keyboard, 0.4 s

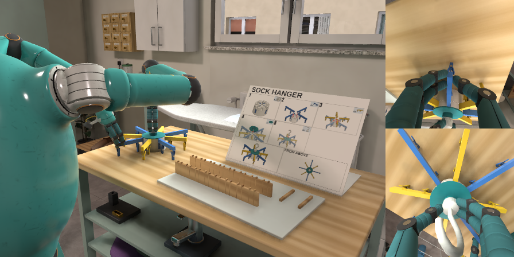R -161 360 1240, -1 100 1, 7 1 -100, 22, tips 0 -20 145, 12 19 146, -12 19 146. L -288 397 1150, 32 94 14, -57 7 82, 6, tips 0 12 145, 12 -11 146, -12 -11 146. Base. Camera 453, 0 28 96, 100 0 0

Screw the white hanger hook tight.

R> d2 s1 k1 e47 j1 x15 L> x6
